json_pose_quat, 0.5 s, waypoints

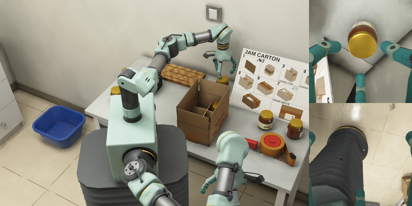R 331 -297 301, 0 0 -100, -76 -64 0, 142, tips 0 -82 147, 71 41 147, -71 41 147. L 463 600 126, 4 -5 -100, -54 84 -7, 70, tips 0 43 146, 37 -21 146, -37 -21 146. Base. Camera 150 -1057 1380, -3 76 -65, 100 -2 -7
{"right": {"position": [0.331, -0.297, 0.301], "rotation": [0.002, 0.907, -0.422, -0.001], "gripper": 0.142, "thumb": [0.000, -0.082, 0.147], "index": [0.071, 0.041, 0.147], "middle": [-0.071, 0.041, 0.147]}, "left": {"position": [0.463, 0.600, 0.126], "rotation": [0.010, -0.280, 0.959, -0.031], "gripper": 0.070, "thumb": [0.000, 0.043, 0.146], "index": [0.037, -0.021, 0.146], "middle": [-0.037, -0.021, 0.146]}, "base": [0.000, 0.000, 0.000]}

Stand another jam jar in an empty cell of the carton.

{"right": {"position": [0.331, -0.298, 0.301]}, "left": {"position": [0.461, 0.601, 0.080], "rotation": [0.010, -0.280, 0.959, -0.034], "gripper": 0.039, "thumb": [0.000, 0.032, 0.145], "index": [0.024, -0.014, 0.145], "middle": [-0.024, -0.014, 0.145]}}
